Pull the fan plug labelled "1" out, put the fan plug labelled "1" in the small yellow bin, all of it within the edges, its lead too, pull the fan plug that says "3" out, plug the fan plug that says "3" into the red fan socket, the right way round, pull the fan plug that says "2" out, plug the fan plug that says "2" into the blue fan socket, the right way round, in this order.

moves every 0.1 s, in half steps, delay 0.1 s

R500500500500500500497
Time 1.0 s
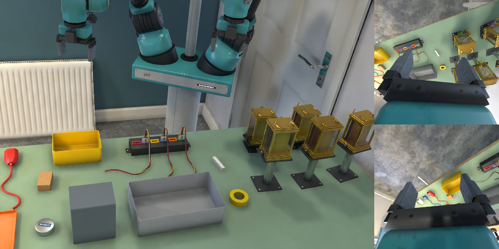C534 R421659572500600500598500480094 L548643569500600500598500479094

R509502495500498500500
R521506486500496500489
R542510470500490500500
R564516453500484500492
R578520444500482500500
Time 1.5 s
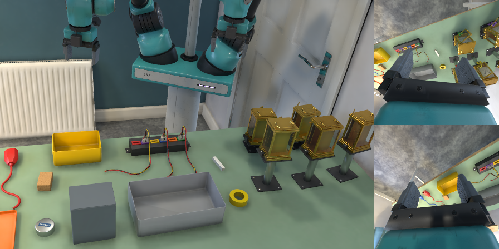C534 R428661567500600500599500485079 L548643569500600500598500479094

R581520441500482500492
R584520440500482500500
R583520442500482500491
R583522442500480500500
R584522440500480500492
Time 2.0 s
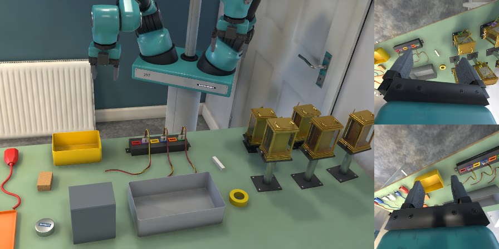C534 R450666550500600500600500503058 L548643569500600500598500479094

R584522440500480500500
R583522440500480500493
R579532442498482501500
R573546448498484501497
R560562459499486498500
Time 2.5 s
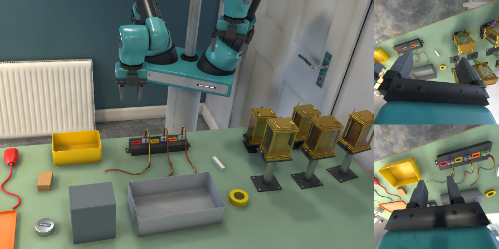C534 R473674534500600500598500522040 L548643569500600500598500479094

R540580470499490498500
R522576484
R509552495
R502526499
R500514500
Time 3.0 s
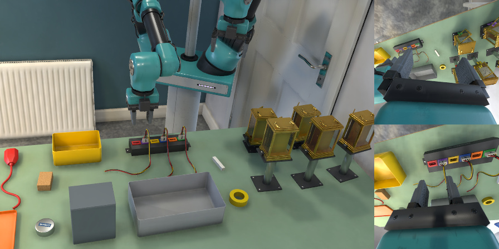C534 R481691528500600500596500527040 L548643569500600500598500479094

hold
hold
R500502500
R506512504
R512526509
R519548512500498500500
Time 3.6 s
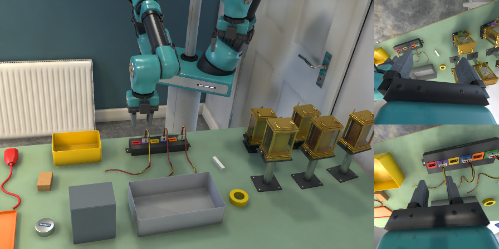C534 R481693528500600500596500527040 L548643569500600500598500479094

R523564515500498500494
R517566511
R506562504500500500490
R501544502
R500526500
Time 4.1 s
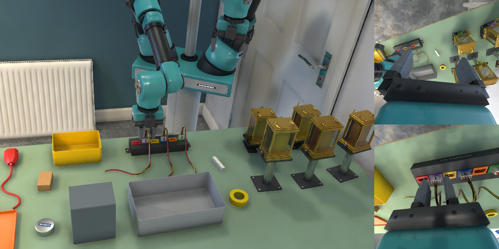C534 R485709531500600500596500528030 L548643569500600500598500479094

R500512500
hold
hold
R500498500500500500470
hold
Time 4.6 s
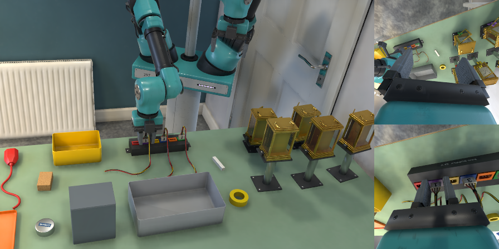C534 R485713531500600500596500528030 L548643569500600500598500479094

hold
hold
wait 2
R502494499
R503488497
R503480497
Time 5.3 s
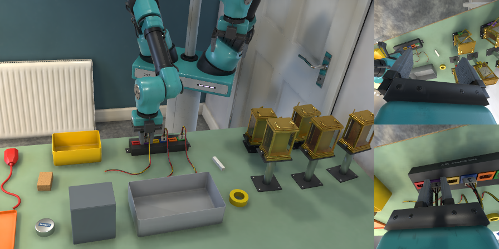C534 R485712531500600500596500528020 L548643569500600500598500479094

R503472497
R503460497
R501448497
R501422497
R498416501
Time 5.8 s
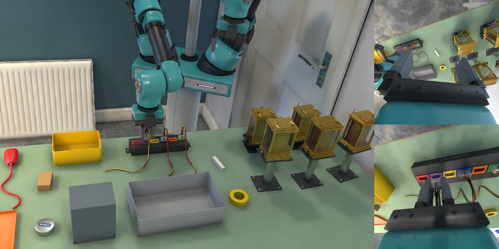C534 R485705531500600500596500528020 L548643569500600500598500479094

R496406501498498501500
R496400499498496501500
R495398498498496501500
R492396496498496501500
R488396496498496501500
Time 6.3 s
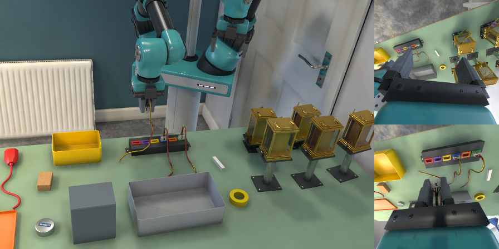C534 R484677531500600498595501531020 L548643569500600500598500479094

R482400496498496501500
R462410495496496501500
R442420491496496501500
R421446488496494501500
R406466487496494501500
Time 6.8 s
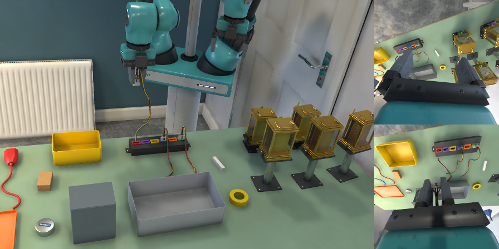C534 R473653529499600495594503535020 L548643569500600500598500479094

R397486486498496501500
R397498486498496501500
R400504487496496501500
R407500489496496501500
R419500489
